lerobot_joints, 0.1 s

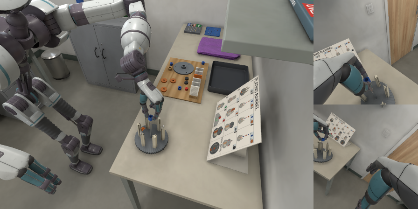R joints 26 66 36 129 72 -98 23, 515 -496 339, 0 0 -100, 100 0 0, 119, tips 21 -14 152, 30 130 154, 6 130 155. L joints 126 30 -105 108 57 -52 83, 738 -89 205, -1 -24 -97, -97 25 -5, 7, tips 26 -39 153, 24 -76 155, 9 -56 78. Torso joints 444. Base. Camera 915 -585 844, -20 65 -73, 96 27 -2
{"right_j1.pos": 25.9, "right_j2.pos": 66.0, "right_j3.pos": 35.7, "right_j4.pos": 128.7, "right_j5.pos": 72.5, "right_j6.pos": -98.1, "right_j7.pos": 23.0, "right_grip.pos": 100, "right_thumb_x.pos": 21.3, "right_thumb_y.pos": -13.6, "right_thumb_z.pos": 151.9, "right_index_x.pos": 30.0, "right_index_y.pos": 129.6, "right_index_z.pos": 153.6, "right_middle_x.pos": 5.7, "right_middle_y.pos": 130.3, "right_middle_z.pos": 154.5, "left_j1.pos": 125.7, "left_j2.pos": 30.4, "left_j3.pos": -105.2, "left_j4.pos": 108.3, "left_j5.pos": 56.9, "left_j6.pos": -52.1, "left_j7.pos": 83.0, "left_grip.pos": 6, "left_thumb_x.pos": 26.0, "left_thumb_y.pos": -39.3, "left_thumb_z.pos": 153.0, "left_index_x.pos": 23.8, "left_index_y.pos": -76.4, "left_index_z.pos": 154.5, "left_middle_x.pos": 8.7, "left_middle_y.pos": -56.4, "left_middle_z.pos": 77.9, "t1.pos": 443.5, "forward.pos": 0.0, "left.pos": 0.0, "turn_left.pos": 0.0}

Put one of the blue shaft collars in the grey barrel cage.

{"right_j1.pos": 25.9, "right_j2.pos": 66.0, "right_j3.pos": 35.7, "right_j4.pos": 128.7, "right_j5.pos": 72.5, "right_j6.pos": -98.1, "right_j7.pos": 23.0, "right_grip.pos": 100, "right_thumb_x.pos": 21.2, "right_thumb_y.pos": -13.5, "right_thumb_z.pos": 151.9, "right_index_x.pos": 30.0, "right_index_y.pos": 129.5, "right_index_z.pos": 153.6, "right_middle_x.pos": 5.7, "right_middle_y.pos": 130.2, "right_middle_z.pos": 154.5, "left_j1.pos": 125.2, "left_j2.pos": 30.2, "left_j3.pos": -105.4, "left_j4.pos": 108.8, "left_j5.pos": 54.8, "left_j6.pos": -52.8, "left_j7.pos": 84.0, "left_grip.pos": 0, "left_thumb_x.pos": 26.4, "left_thumb_y.pos": -53.8, "left_thumb_z.pos": 148.7, "left_index_x.pos": 25.9, "left_index_y.pos": -63.0, "left_index_z.pos": 150.4, "left_middle_x.pos": 8.7, "left_middle_y.pos": -56.5, "left_middle_z.pos": 78.4, "t1.pos": 443.5, "forward.pos": 0.0, "left.pos": 0.0, "turn_left.pos": 0.0}
